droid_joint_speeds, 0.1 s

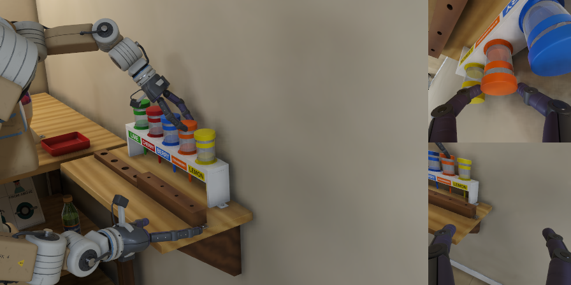R joints -37 5 -7 107 -7 8 78, 329 -196 113, 94 26 -21, 29 -94 16, 126, tips 0 -74 146, 0 74 147. L joints 62 22 -55 60 -56 -17 -33, 591 144 187, 44 -45 -77, 71 70 0, 49, tips 0 32 146, 0 -33 146. Torso joints 619. Base. Camera -221 -1208 741, 52 78 -36, 82 -57 -4

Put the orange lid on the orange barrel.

[0.00, 0.00, 0.00, 0.00, 0.00, 0.00, 0.00, 0.00, 0.000, 0.000, 0.000, 0.000, 0.000, 0.000, 0.00, 0.00, 0.00, -0.01, 0.00, 0.00, -0.01, 0.65, 0.000, 0.150, 0.030, 0.000, -0.206, 0.054, 0.000, 0.000, 0.000, 0.00]
